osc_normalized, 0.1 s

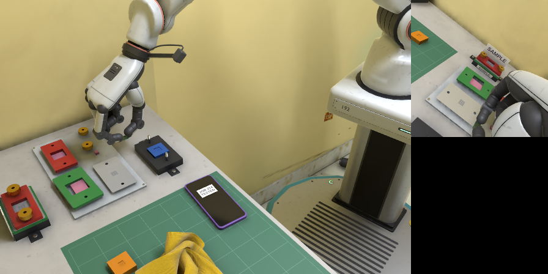R 637 -400 860, -1 4 -100, 99 -13 -1, 0, tips 25 52 154, 26 80 156, 9 63 91, -14 60 81, -31 58 74. Camera 1086 258 1449, -60 -53 -60, -66 75 0

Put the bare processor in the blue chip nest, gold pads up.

[-0.089, 0.089, -0.003, -0.017, 0.001, -0.009, 1.00, 0.000, 0.000, 0.000, 0.000, 0.000, 0.000, 0.000, 0.000, 0.000, 0.000, 0.000, 0.000, 0.000, 0.000, 0.000]
